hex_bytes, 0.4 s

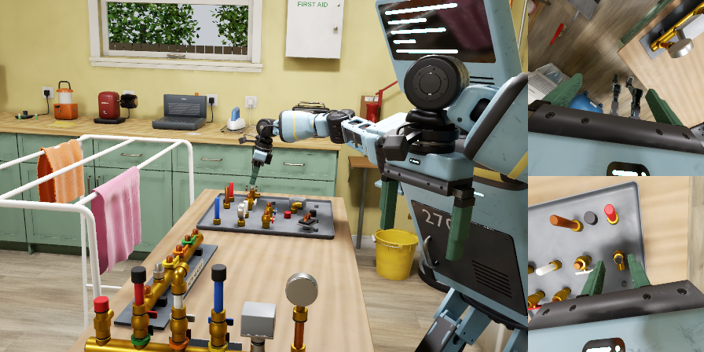R -25 457 1730, -25 97 1, 7 0 100, 40. L 224 233 611, 0 100 0, -50 0 87, 110. Base. Camera 556, 1 25 97, 100 -4 0

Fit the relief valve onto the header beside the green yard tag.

7EC81D8277FE80481CA36800800800800800800000800800800
